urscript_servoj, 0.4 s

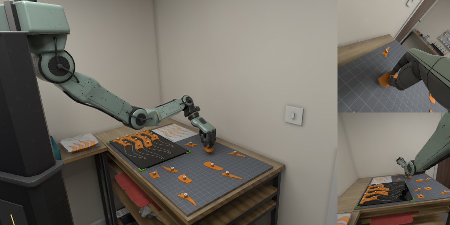R joints 24 43 52 -38 -91 84, 643 -396 60, 0 -2 -100, -34 -94 2, 2, tips 19 40 148, 21 71 150, 8 52 84, -13 49 75. Torso joints 695. Base. Camera -531 -688 628, 88 38 -29, 38 -92 -7
servoj([0.4270, 0.7453, 0.9075, -0.6683, -1.5850, 1.4635])
rq_move(250)
set_thumb([0.019, 0.040, 0.148])
set_index([0.021, 0.071, 0.150])
set_middle([0.008, 0.052, 0.084])
set_ring([-0.013, 0.049, 0.075])
set_torso([0.695])
set_base([0.000, 0.000, 0.0000])

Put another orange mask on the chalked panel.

servoj([0.3882, 0.5678, 1.2879, -0.6305, -1.6015, 1.1534])
rq_move(254)
set_thumb([0.020, 0.044, 0.148])
set_index([0.022, 0.068, 0.149])
set_middle([0.008, 0.052, 0.081])
set_ring([-0.013, 0.050, 0.073])
set_base([0.000, 0.000, 0.0001])
